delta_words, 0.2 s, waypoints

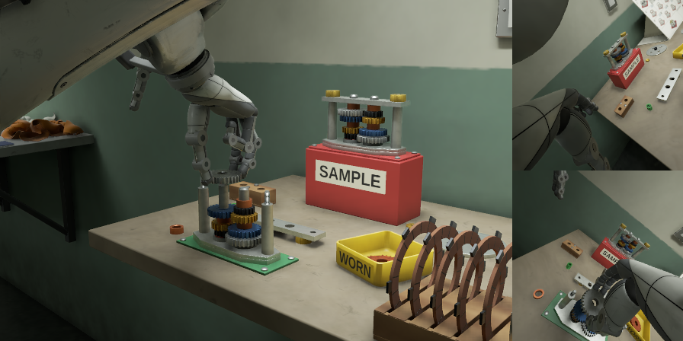R -52 184 796, 0 100 0, 70 0 72, 46, tips 14 20 134, 26 83 136, 7 83 135, -11 47 60. L -166 114 1059, 0 100 0, -92 0 -39, 104, tips 9 10 133, 25 -112 135, 6 -113 135, -11 -113 131. Camera 303, 0 23 97, 100 1 0

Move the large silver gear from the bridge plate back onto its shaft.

R right 1 down 8 close 15t499517497i499492499m500492499r500500500 L right 0 tipaway 0
